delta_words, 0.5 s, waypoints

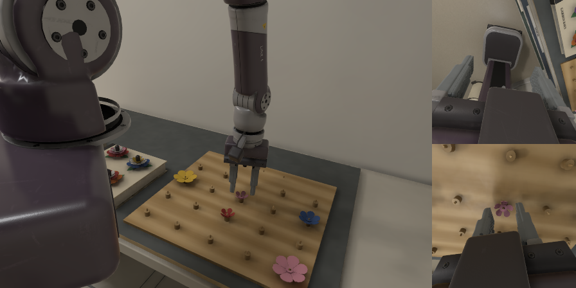R 80 406 590, -1 100 -1, 98 1 -18, 37. L -473 193 489, 0 100 0, 92 0 39, 94. Base. Camera 469, 2 44 90, 100 -4 0

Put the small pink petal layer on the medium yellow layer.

R down 14 tipaway 0 L right 0 tipaway 0 B500500500
